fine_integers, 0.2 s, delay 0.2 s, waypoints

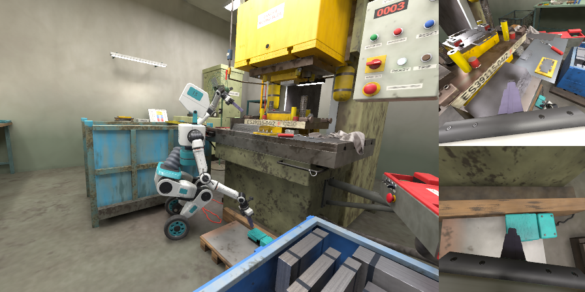R 471 -427 75, 40 1 -91, 18 -98 7, 0. L 468 -84 957, 69 -38 -62, -49 -87 0, 0. Base. Camera -150 -1609 890, 27 95 -16, 96 -26 4
47082,-42680,7470,30332,3029,6410,0,46844,-8379,95651,25552,-6686,12461,0,0,0,0

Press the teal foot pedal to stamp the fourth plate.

47082,-42680,3470,30280,2998,6449,0,46868,-8372,95612,25551,-6689,12457,0,-26,0,4
